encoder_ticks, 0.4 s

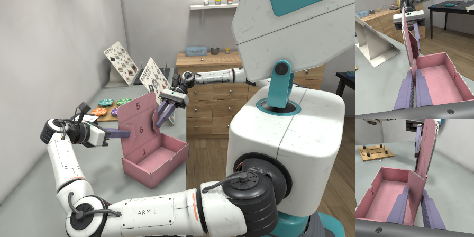R joints 90 50 -93 84 -33 54 -72, 547 -88 144, 9 88 -47, 99 -10 0, 28. L joints 74 33 -56 64 -56 82 -68, 564 66 172, -9 -88 -47, -99 10 -1, 6. Torso joints 299. Base. Camera -23 554 625, 51 -72 -48, -83 -56 -4
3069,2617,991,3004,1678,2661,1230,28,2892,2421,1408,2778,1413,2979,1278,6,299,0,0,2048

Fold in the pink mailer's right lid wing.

3070,2618,991,3005,1678,2658,1233,47,2893,2419,1408,2775,1414,2982,1277,0,299,0,0,2048
